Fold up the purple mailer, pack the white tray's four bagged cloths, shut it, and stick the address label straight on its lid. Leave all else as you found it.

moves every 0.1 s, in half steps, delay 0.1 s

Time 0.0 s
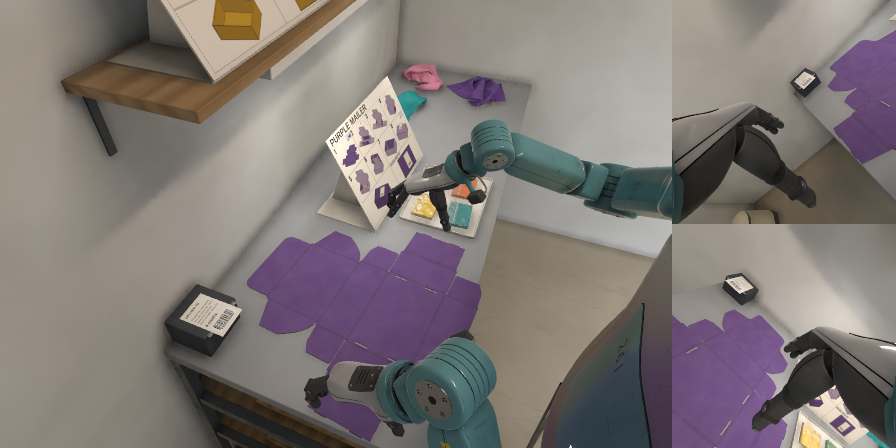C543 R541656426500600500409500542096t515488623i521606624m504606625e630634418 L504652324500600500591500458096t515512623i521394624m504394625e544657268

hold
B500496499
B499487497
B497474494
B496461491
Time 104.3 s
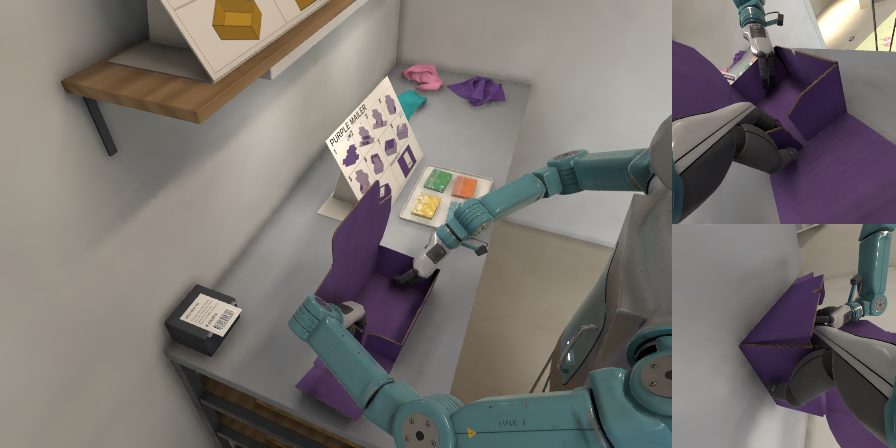C543 R540714437452581534442501418022t516529622i521566627m505566623e640662471 L505717393506600498449501414000t519458622i524447624m505446624e531662321

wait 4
R499504504 L507534488
hold
Rt501515495i499473489
hold
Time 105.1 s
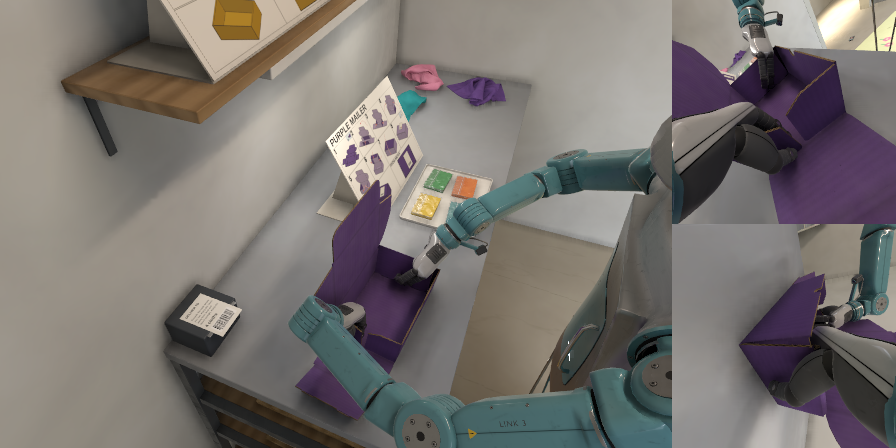C543 R540714437453581534442501418021t516530622i521566627m505565623e639662471 L505717393506600498449501414000t519458622i524447624m505446624e531662321

hold
hold
R503506502504502495500
hold
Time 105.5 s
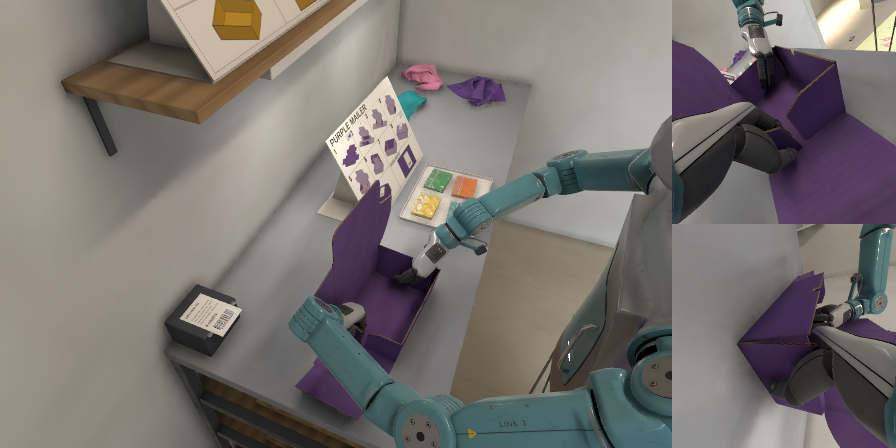C543 R540714437452581535442501419020t518530622i527564627m505564623e639662471 L505717393506600498449501414000t519458622i524447624m505446624e531662321

hold
R503514502
R503520502
R503526502
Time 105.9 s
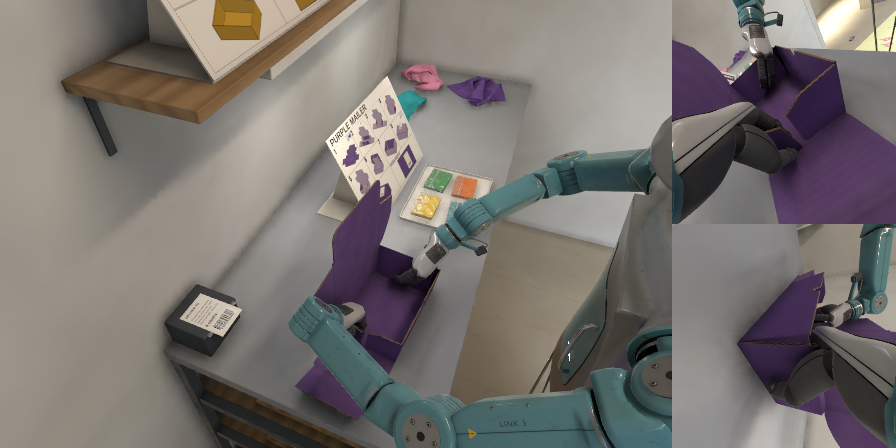C543 R540714437452580535441501419019t518530622i527564626m505564622e639663471 L505717393506600498449501414000t519458622i524447624m505446624e531662321

R503532505
R503536505t500517494i493477491m500499500
R505538504
R503536505
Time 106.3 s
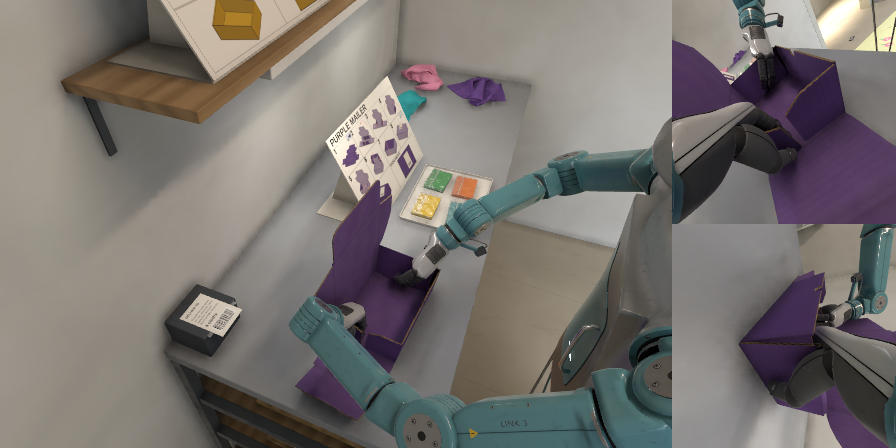C543 R540715437452581534442500419019t516530622i523564626m505564622e639663471 L505717392506600498449501414000t518458622i524447624m505446624e531662321

hold
hold
R499524507
R499516507
R499510507
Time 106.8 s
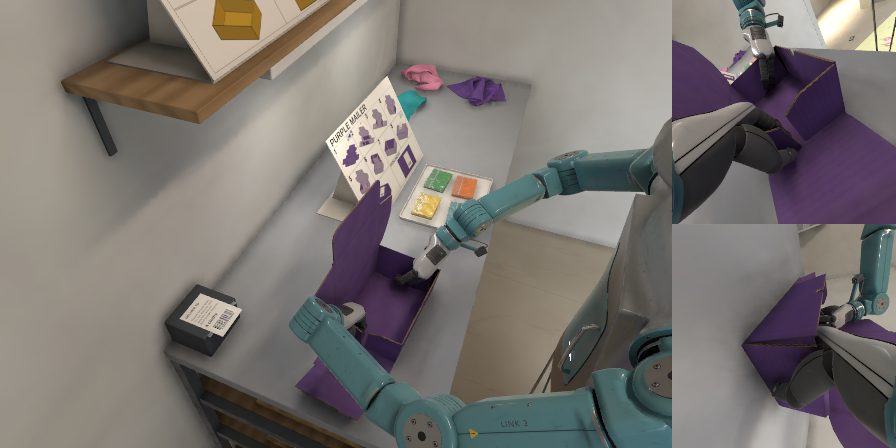C543 R540715437453581534442501418019t514530622i520564626m504564623e639662471 L505717392506600498449501414000t518458622i524447624m505446624e531662321

R498506506
R498506506
hold
R499514504
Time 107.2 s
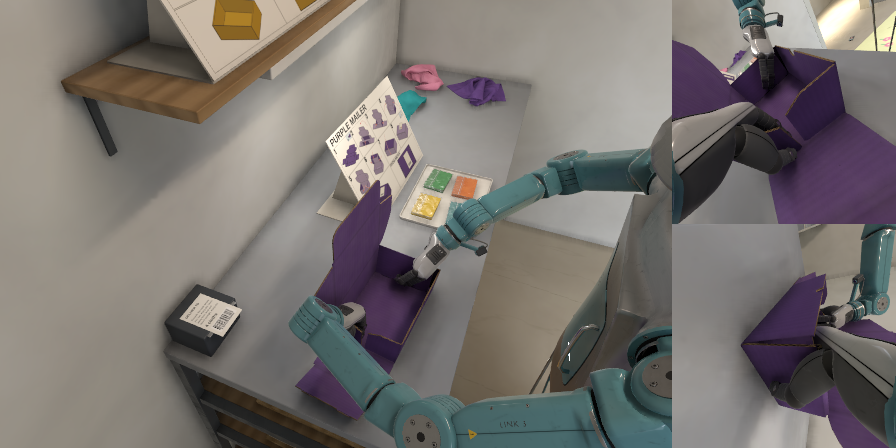C543 R540715437453581534442501418019t514530622i520564626m504564623e639662471 L505717392506600498449501414000t518458622i524447624m505446624e531662321

R499522504
R498526506
R499530507
R499532507
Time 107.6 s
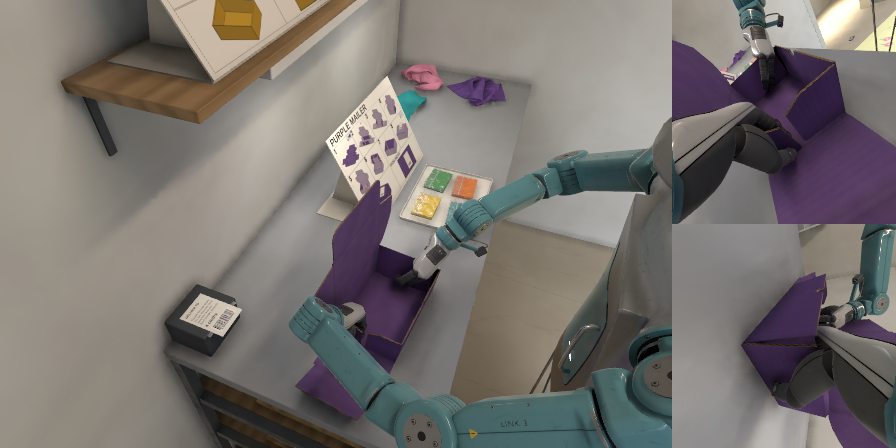C543 R540715437452581534442500418019t514530622i520564626m504564623e639663471 L505717392506600498449501414000t518458622i524447624m505446624e531662321

hold
R499530507
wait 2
R499522507
R499516507
R498510506
R498506506
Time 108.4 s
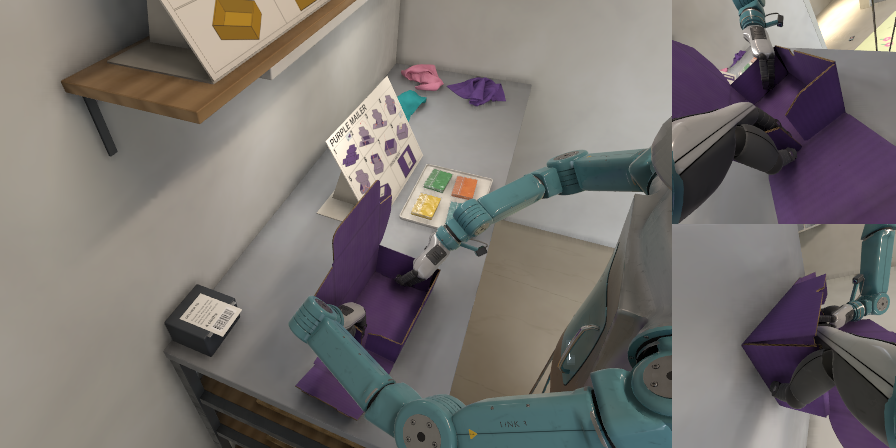C543 R540715437453581534442501418019t514530622i520564626m504564623e639663471 L505717392506600498449501414000t518458622i524447624m505446624e531662321

R498506506
hold
R498514506
R498522506
R499526504
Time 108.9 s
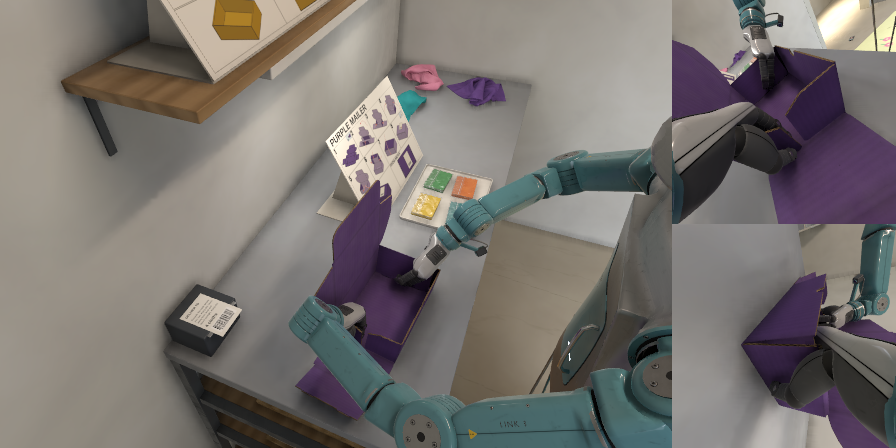C543 R540715437452581534442501418019t514530622i520564626m504564623e639663471 L505717392506600498449501414000t518458622i524447624m505445624e531662321

R499530507
R499530507
R499530507
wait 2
R499532507t503512497i500479493m500499500
R499536507t503510498i500481494m500501501
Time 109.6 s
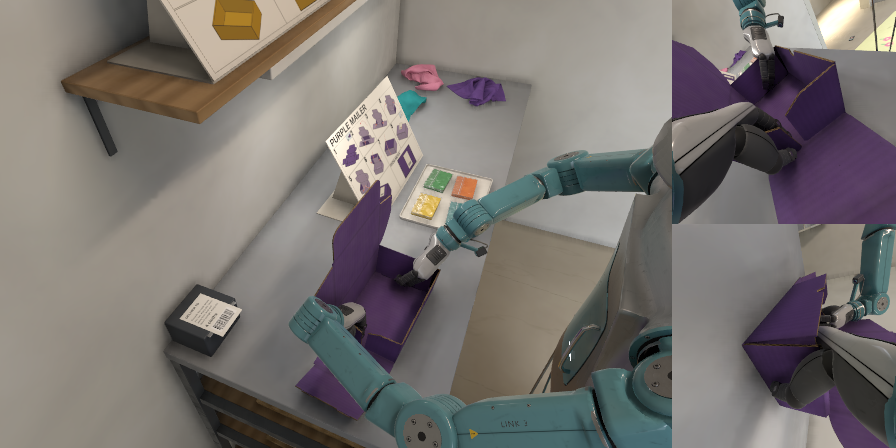C543 R540715437452581534442500418019t513530622i520563626m504564623e639663471 L505717392506600498449501414000t518458622i524447624m505446624e531662321

Rt503508499i500482495
Rt503507499i501483495m500502501
Rt503506499i501484495
hold
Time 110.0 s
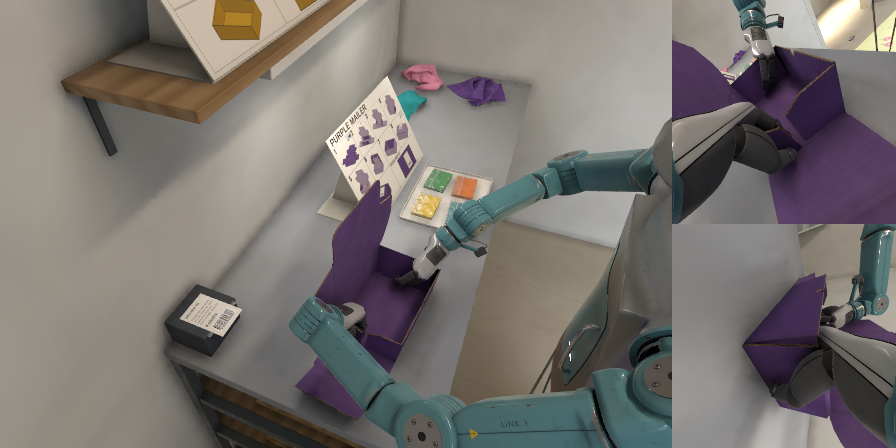C543 R540715437452581533443500418021t514528622i520562626m504565624e639663471 L505717392506600498449501414000t518458622i524447624m505445624e531662321

Rt502506499i500486496
Rt502505499m500501500
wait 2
R501526508t503513497i499481493m500498499
R501520508t503518495i499478492m500496499
R501514506m500496499
R501510506i499477491
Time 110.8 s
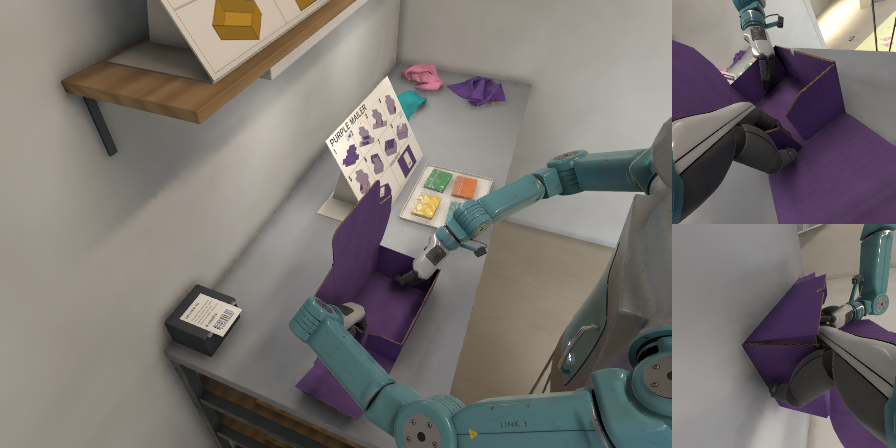C543 R540715437452581534443500418019t514530622i521563626m504564623e639663471 L505717392506600498449501414000t518458622i524447624m505445624e531662321

R499506504
R499502504
hold
hold
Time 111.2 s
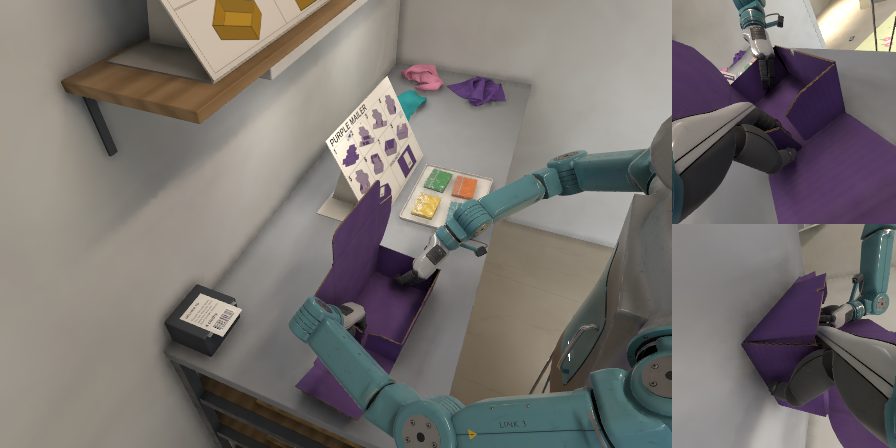C543 R540715437452581534442501418018t515530623i523563626m504564623e639663471 L505717392506600498449501414000t518458622i524447624m505446624e531662320

hold
R500508503
R499512504
R501518506
R502522504
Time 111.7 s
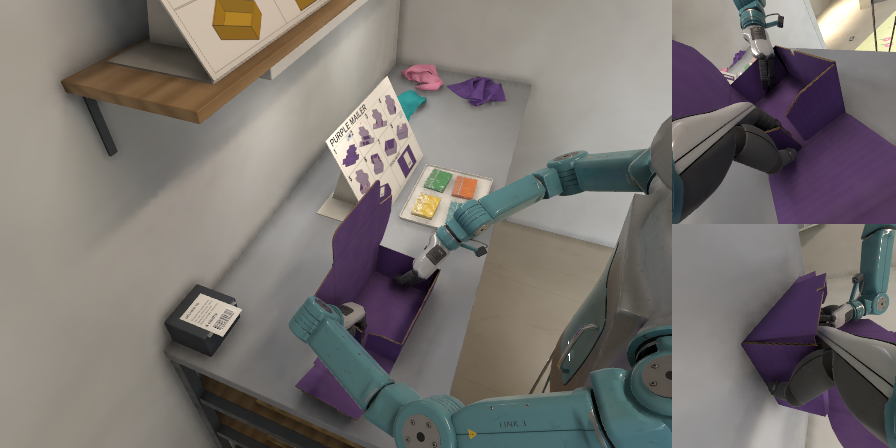C543 R540715437452581534442500418018t515530623i523563626m504564623e640663471 L505717392506600498449501414000t518458622i524447624m505446624e531662321

R501526506
R501530506
hold
hold
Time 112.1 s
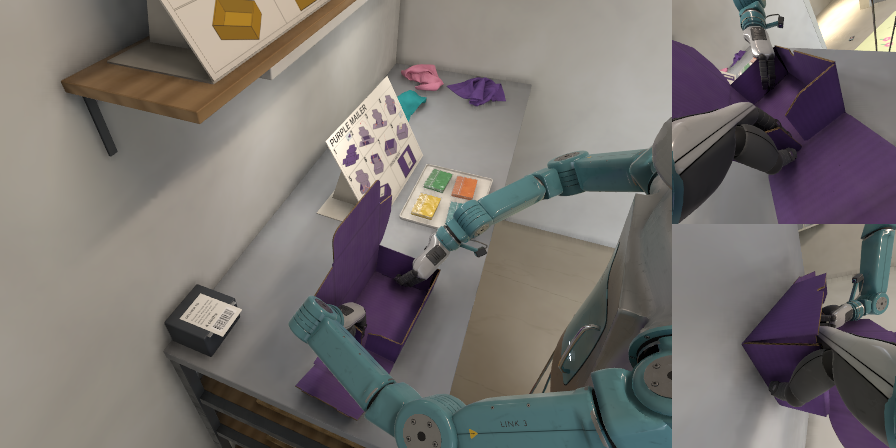C543 R540715437452581534442500418018t515530623i523562626m504563623e639663471 L506717392506600498449501414000t518458622i524447624m505445624e531662321

hold
R501522506
R501514506
R501508506
R499504504 L506534489
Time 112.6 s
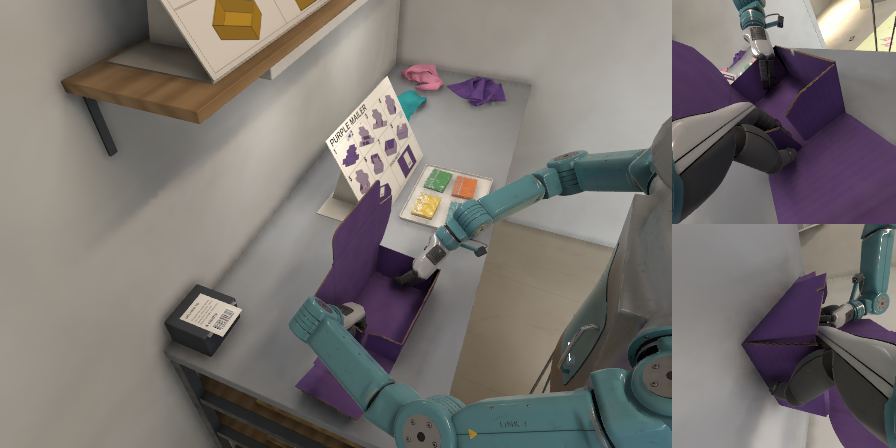C543 R540715437452581534442501418018t515530622i523562626m504563623e639663471 L505717392506600498449501414000t518458622i524447624m505446624e531662321

R500504503
hold
R499512504
R499520504
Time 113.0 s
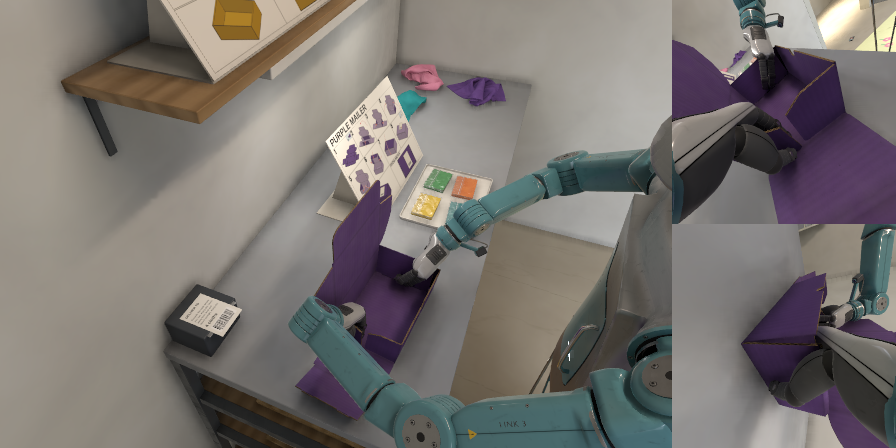C543 R540715437452581535442501418018t515530623i523562626m504563623e639663471 L505717392506600498449501414000t518458622i524447624m505446624e531662321

R500524503
R501528506
R501530506
hold
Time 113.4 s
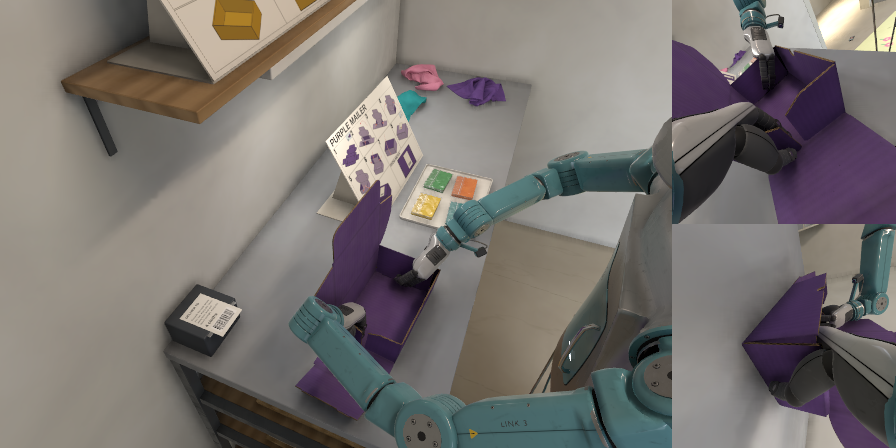C543 R540715437452581534442500418017t515530622i523562626m504563623e639663471 L506717392506600498449501414000t518458622i524447624m505446624e531662321

hold
R501522506
R501514506
R499508504
R499504504
hold
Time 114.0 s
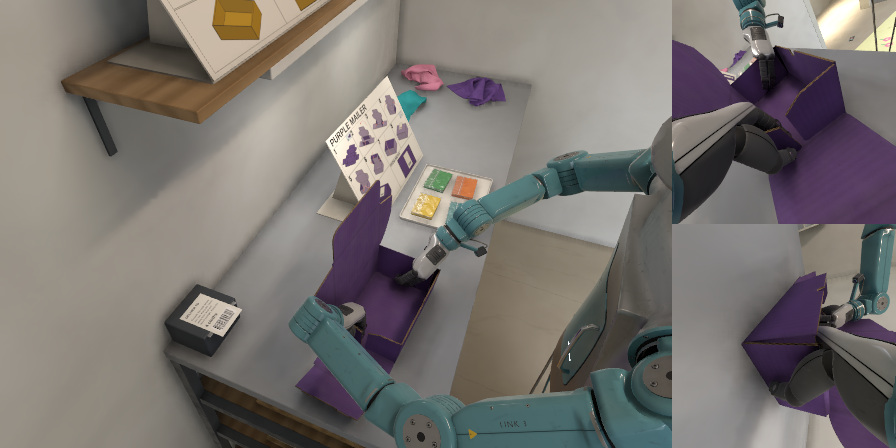C543 R540715437453581534442501418017t515530622i523562626m504563623e639663471 L505717392506600498449501414000t518458622i524447624m505446624e531662321

hold
R500512503
R500520503
R499524504
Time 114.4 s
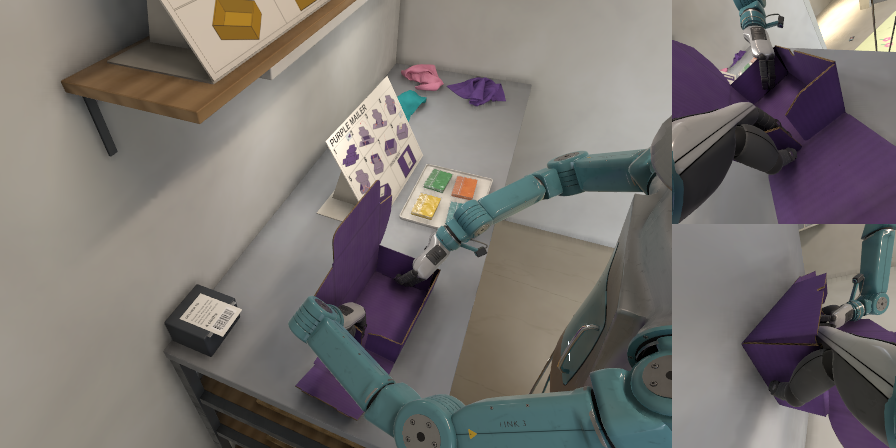C543 R540715437452581535442500418018t515530622i523562626m504563623e640663471 L505717392506600498449501414000t518458622i524447624m505446624e531662321

R501528506
R501528506
hold
R501528506
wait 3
R501532506t502514496i497480493
R501536506t502512496i498481493m500501500
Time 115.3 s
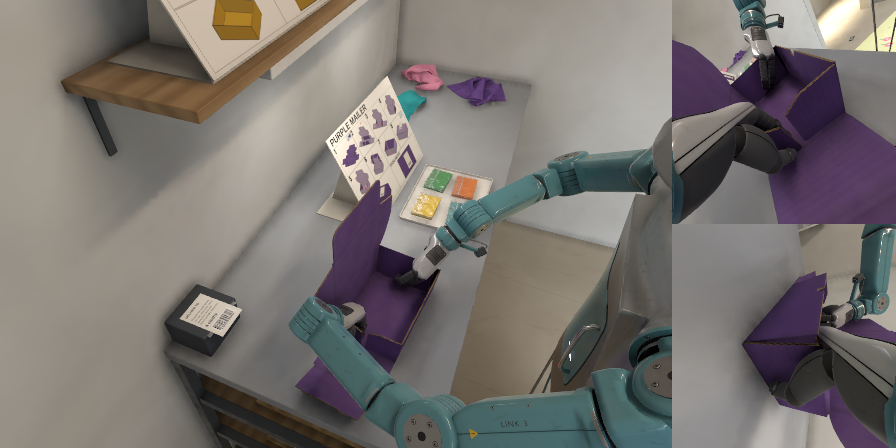C543 R540715437452581534442500418017t515530622i522562626m504563623e639663471 L506717392506600498449501414000t518458622i524447624m505446624e531662321

R501536506t502511497i498482494
Rt503510497
Ri499483494m500501500
Rt503510497
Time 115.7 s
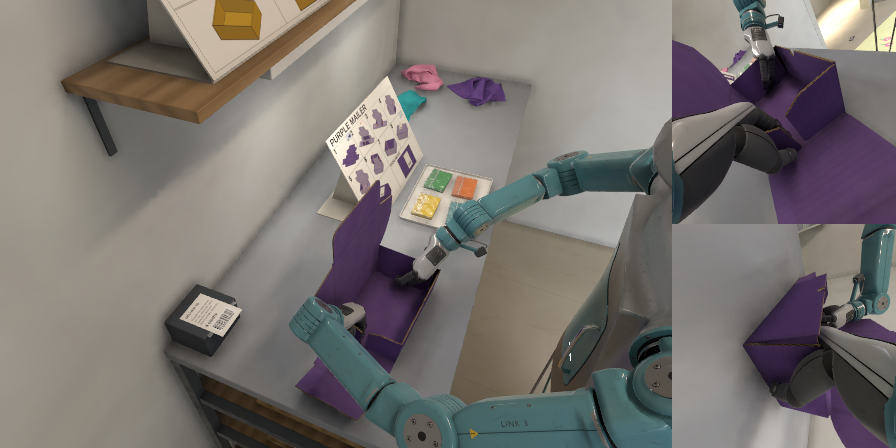C543 R540716437453581533443500418018t513529622i520561626m504564623e639663471 L506717392506600498449501414000t518458622i524447624m505445624e531662321

Rt503509498
hold
Ri500484495
hold
Rt503513497i499482494
R501528506t503517495i499480492m500498500
R501520506i499479492
R501514506t504517495
R501508506
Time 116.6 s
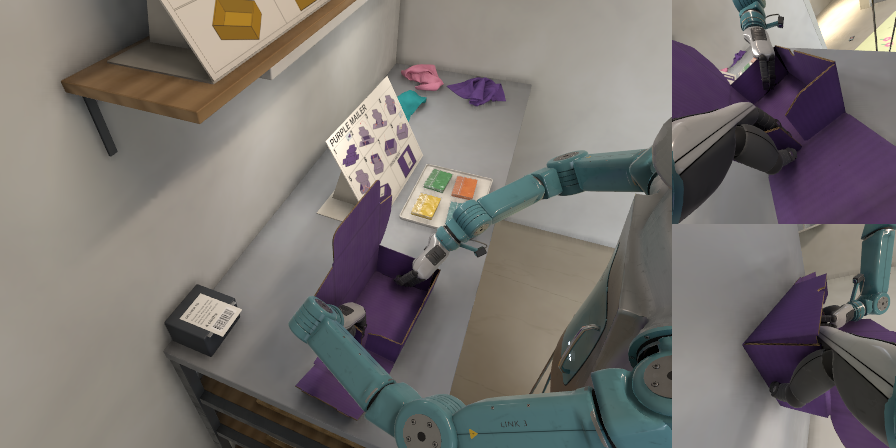C543 R540715437453581534442500418017t514530622i522561626m504563623e639663471 L505717392506600498449501414000t518458622i524447624m505446624e531662321

R499504504
R499502504
R500502503
hold
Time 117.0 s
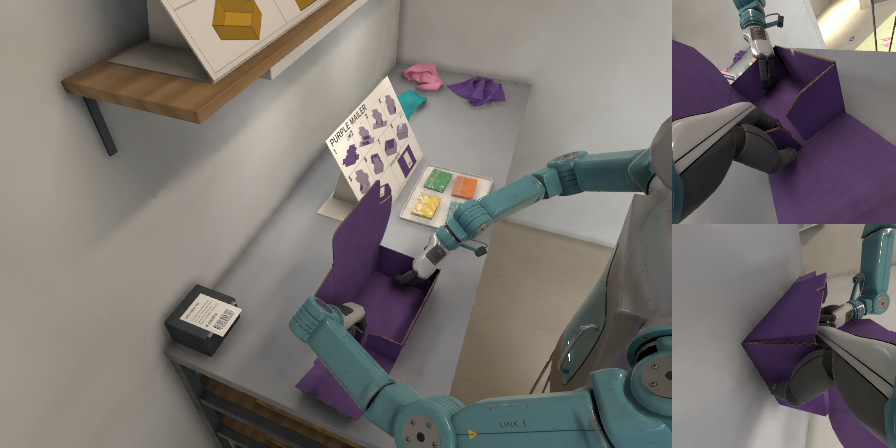C543 R540715437452581535442501419017t516531622i523562626m504563623e639663471 L505717392506600498449501414000t518458622i524447624m505446624e531662321

hold
L502518494496500499500t500484493i497511495m500505498
Rt500515494i497478490 L500504497498500499500t500495498i499504499m500502499
L500502497t500501500i500499500m500500499
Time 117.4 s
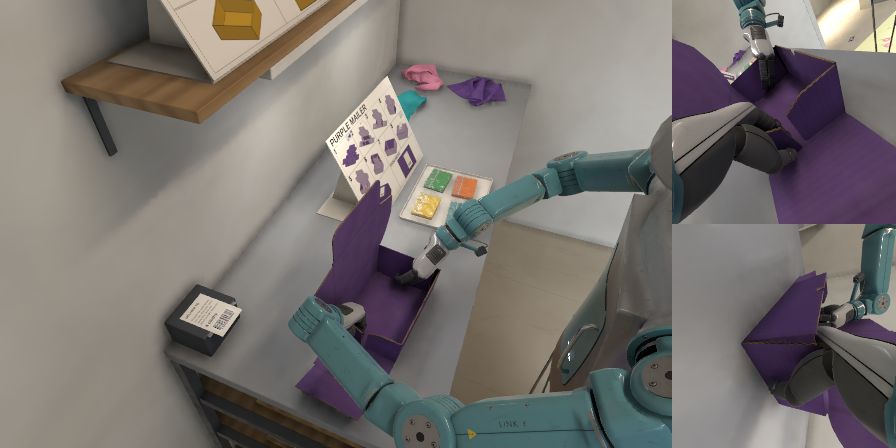C543 R540715437453581535442501419017t516531622i524561626m504563623e640663471 L505716392507600497449501414000t518459622i523446624m505445624e531662320

L501504498t500501500m500499500
Lt500501500i501498500m500499500
Lt500502500i501498500m500498500
Lt499506500i501493500m500494500
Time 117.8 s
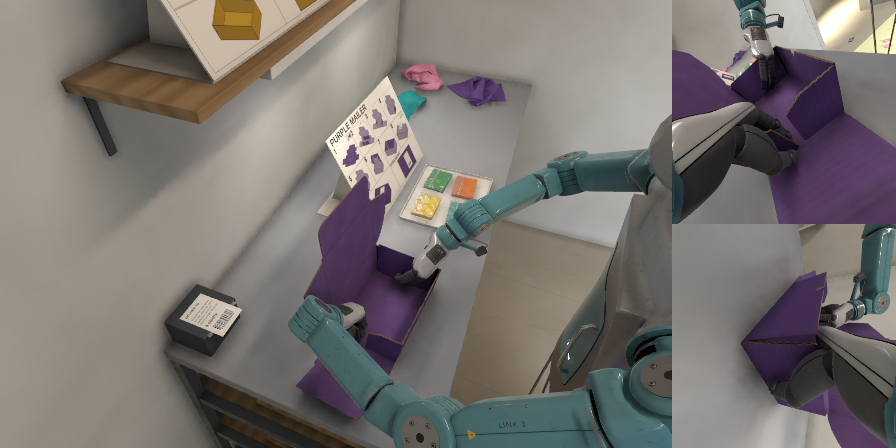C543 R540715438453581535442501419017t516530622i525561626m504563623e640663471 L506717392507600497449501414002t518461622i524445624m505443624e531662320

Lt498510501i499492500m500492500
Lt498508502i498493501m500494501
R499504502 Li498496501m499497501
Lt499502501i498498501m499499501
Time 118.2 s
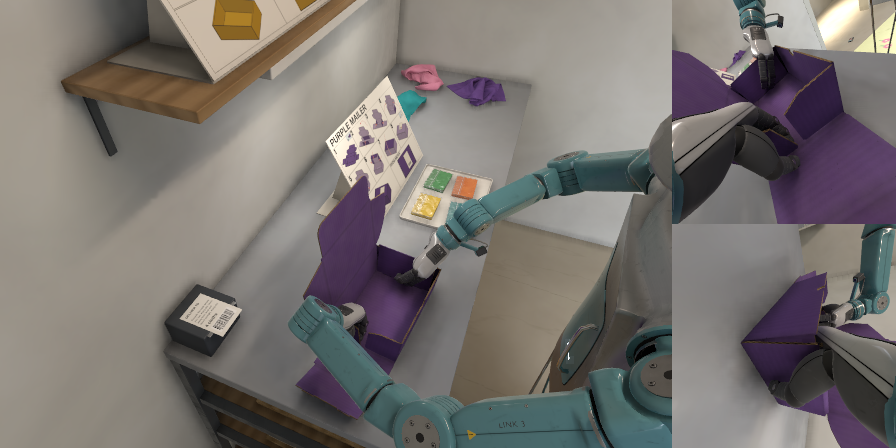C543 R540715438453581535442501419017t516530622i525561626m504563623e640663471 L506717392507600497449501414020t516471624i523436625m504435625e531662320

Lt499501500
Li499499500
L501500498
hold
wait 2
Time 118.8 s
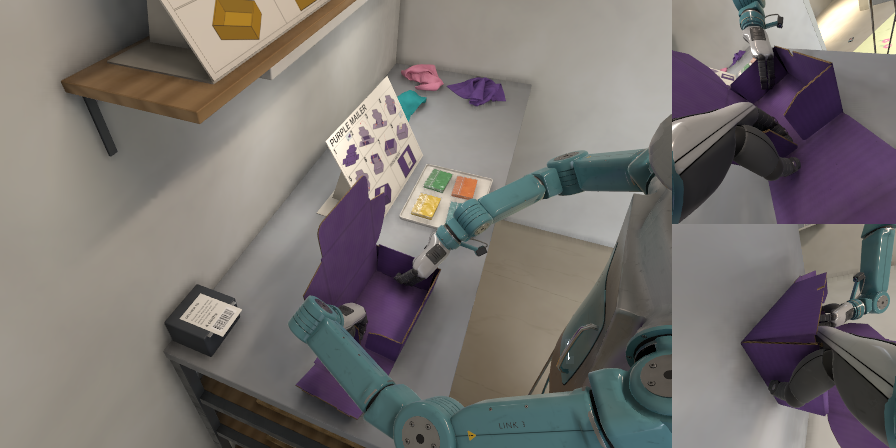C543 R540715438453581535442501419017t516530622i525561626m504563623e640663471 L506717392507600497449501414022t516471624i521435625m504435625e531662320

L499484502
L499462502
L499436502502500501500
L502422504
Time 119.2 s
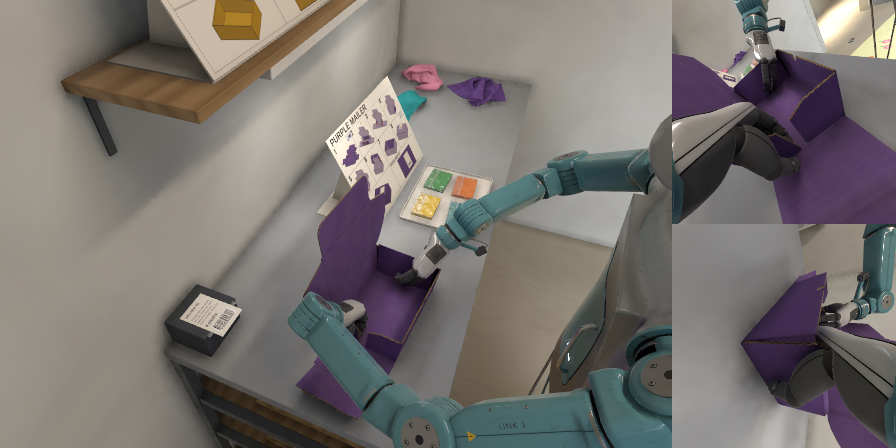C543 R540715438453581535442501419017t516530622i525561626m504563623e640663471 L506713392507600497449501414022t516471624i521435625m504435625e531662319

L510420513502496504500
L523428526504494508500
Rt501516495i495479491 L542448541507490513500
L552466551509486517500
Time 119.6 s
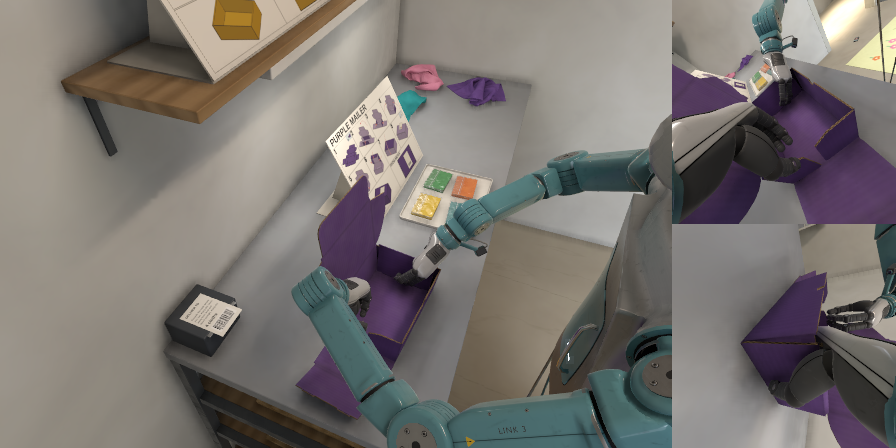C543 R540715438453581535442501419017t516530622i525561626m504563623e640663471 L509694396501600500452501412022t516471624i521435625m504435625e529659316

L547478547509488515500
L536484536507492511500
Rt501513496i499481493m500501500 L519492518503496505500
Rt500506499i499486496m500503501 L506498505
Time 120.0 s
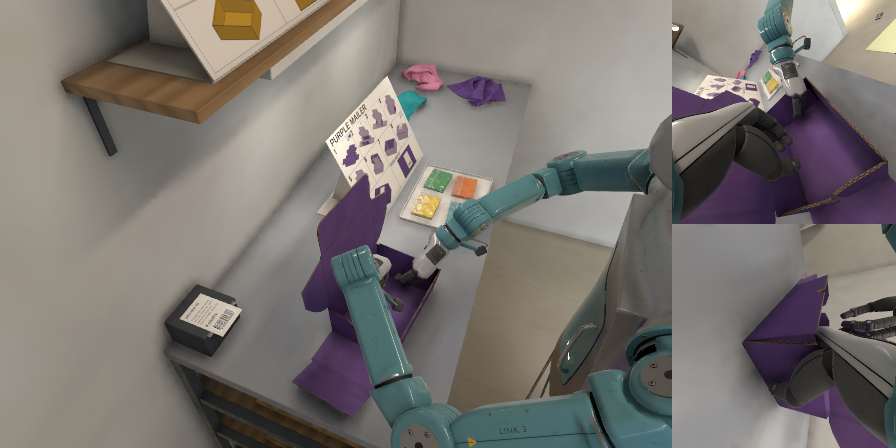C543 R540715438454581535442502419017t515530622i521561626m504563623e639663471 L517690405492600505459501409022t516471624i521435625m504435625e530661317

Rt500503499i499488496m500504501
Rt500506498i499486495
Rt500503499i500489496m500502500
hold
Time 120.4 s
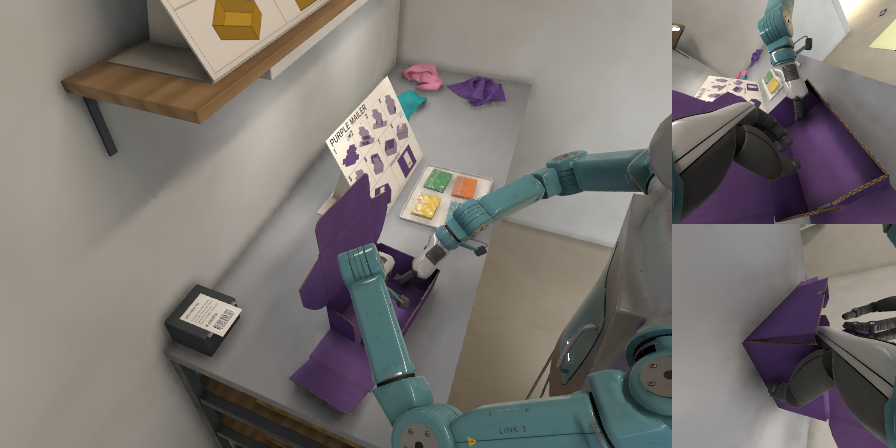C543 R540715438454581535442502419021t515528623i520561626m504566624e639663471 L518690405491599505459501409022t516471624i521435625m504435625e530662317

Rt500506499
Rt500511498i499486496m500499500 L500500503t500498500i500503500m500503500
Rt500514497i499485495m500498500 L506500518t500496500i500505500m500505500
Rt500516495i499483493m500497499 L512498533498504499500t500496500m500505500
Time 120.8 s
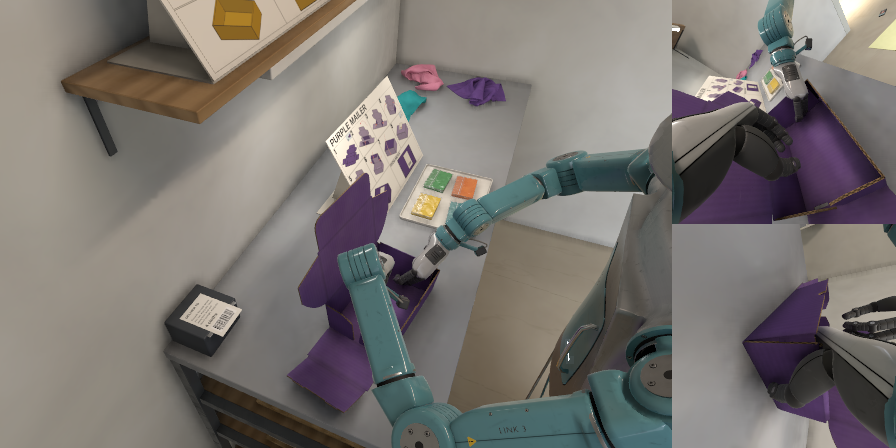C543 R540715438454581536442502419022t515527623i521560626m504567624e639663471 L518690405491599505459501409021t516471624i521435625m504436625e530662317

Rt500518494i500481492m500497499 L519498553497506498500t499496500i500505500m500505500
Rt500519494m500497499 L527496569498508496500t499496500i500505500m500505500
Rt501523493i499477492m500493499 L529494576497508495500t500496500i500505500m500505500
R501500498500500500500 L529494576497508495500t500496500i500505500m500505500
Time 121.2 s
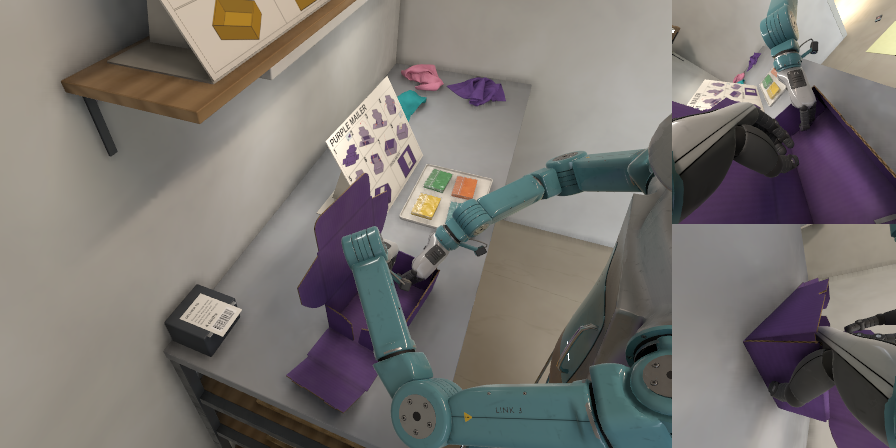C543 R540715438454581536441503419017t515529623i523559626m504563623e639663471 L522689416493600504455501411009t515466624i521441626m504442625e531659328

Rt501523492i499476491m500495499 L528498571498506496500t500496500i500506500m500505500
Rt504520493m500498500 L526504564498504499500t500496500i500505500m500504500
Rt503515496i503482494m500501501 L521512555500500500500t500496500
Rt501518494i501481492 L517516544501496498500t500496500
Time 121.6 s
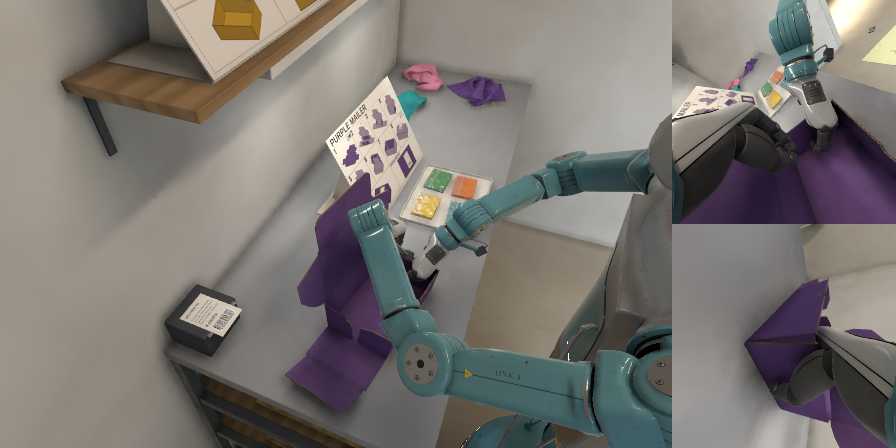C543 R540715438454581536441503419013t513530623i519557626m504558622e639663471 L529689431497600502451500413000t515462624i522448626m504448626e535654344

Rt501521493i500479492m500499500 L514520534500494500500t500497499i499503499m500502499e510488523
Rt501524491i499477490m500498499 L512520530500494500500t501488495i499510496m501505497e503484515
Ri495480491 L506514518t503477490i498517493m501508496
Lt502484494i499512495m500505498
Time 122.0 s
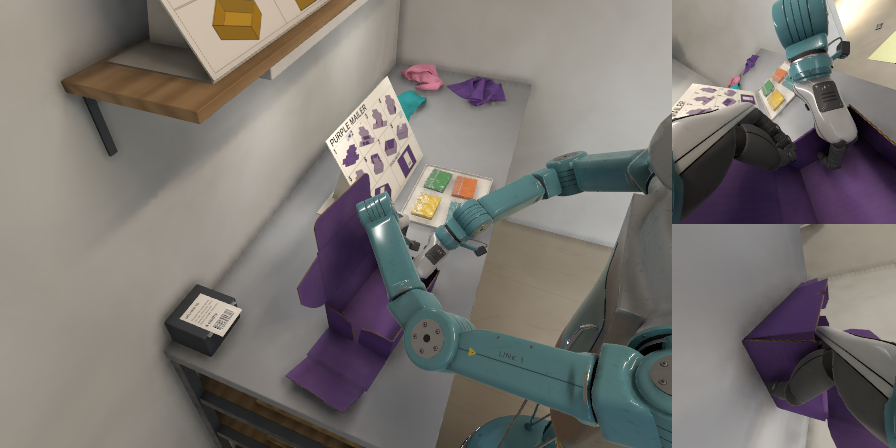C543 R540715438454581536441502419012t515530623i523556627m504558623e639663471 L532693440497600501454500411000t515458624i521450625m504451624e538651351

R500502500t499522492 L500500500t501493498i499506498m500501500
Rt498520493i492483493 Lt501500499i500502499m500499500
Li499501499m500499500
Rt498521492 Lt500499499
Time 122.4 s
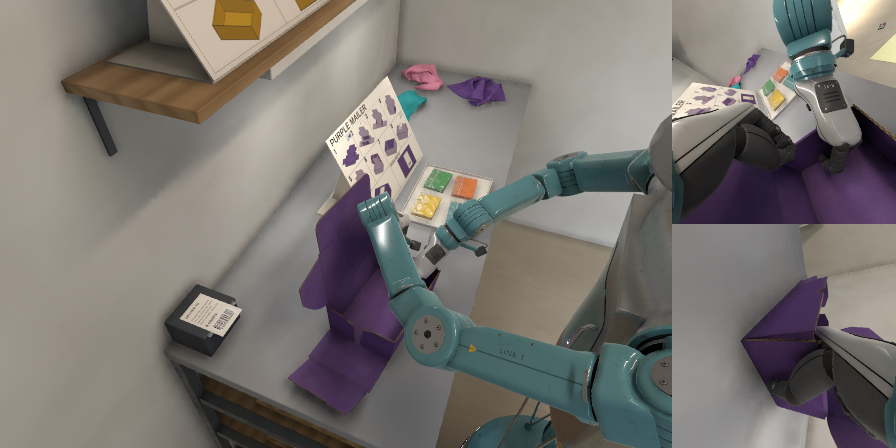C543 R540715438454581536441502419011t515530623i523556627m504557622e640663471 L532693440497600502455500411000t514459624i522451625m504451625e538651351

Rt501520493i498480491
Rt501513496i501484494m500502501 L502504507500494500500
Rt502512497 L505512519502482501500t501497499e500496503
L505516522502480501500i501499500e499494504
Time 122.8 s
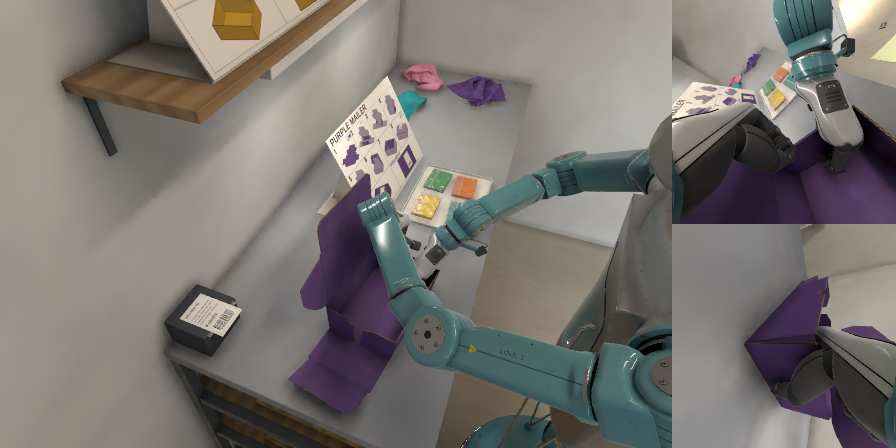C543 R540715438454581536441502419011t512531623i518556626m504558622e639663471 L532694441497600502456500410000t514461624i521452625m504451624e539651351

Rt501516495i498484493 L503514512e499496502
Rt500519493i497482492m500499499 L500516503i501498500e497498500
Rt501521492i498481491m500498499 L500516500t501497499e498498499
Rt501521492i499480491 L498518499498500499500e498500499
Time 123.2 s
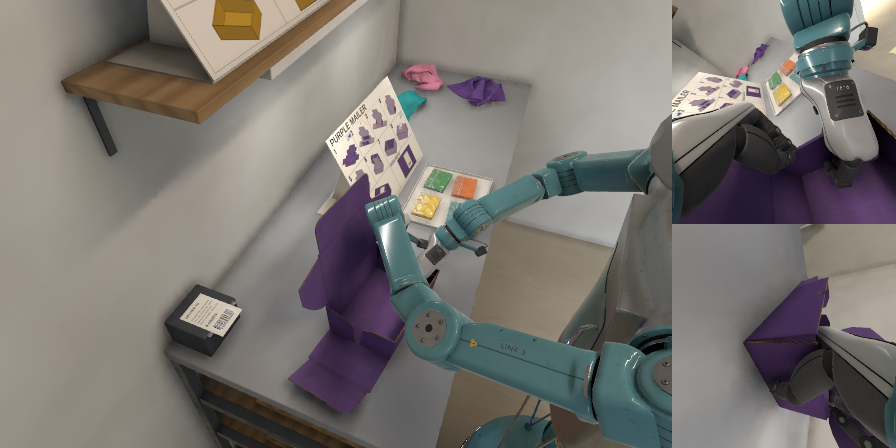C543 R540715438454581536441502419012t514531623i521556626m504559623e639663471 L533696444497600503464501407000t513462624i521454624m504451624e538650352

Rt502525491i496477491m500495499 Le501504498
Ri493479492 L498518496i501496501m500501501
Ri496478491
Rt502521492i497479491m500499500 Lt501496498
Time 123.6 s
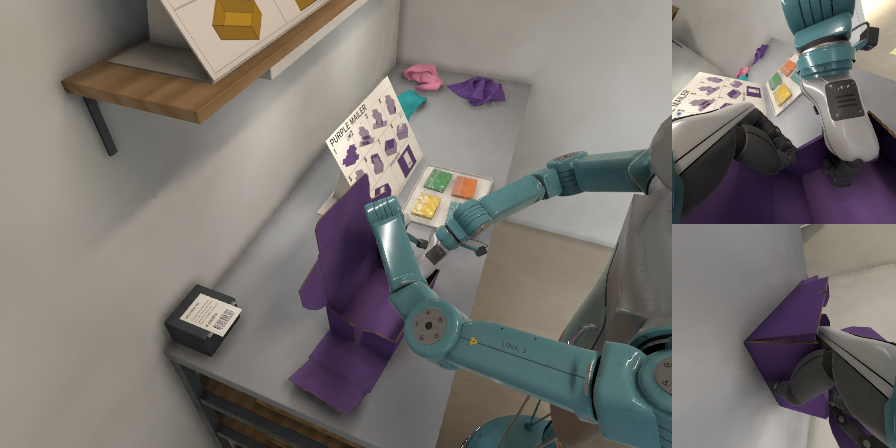C543 R541715438454581536441503419008t514532623i522554627m504555622e639663471 L533696444497600503464501407000t513463624i521455624m504453624e538649352

Rt501518495i498482493m500501501
Rt501515496i498485494m500502501
Rt500512497i498487495m500502501 L498522496t501496499
Rt501510497i500488496 L498528496i501495501
Rt500507498i499490497m500502501 L498532496e501504498
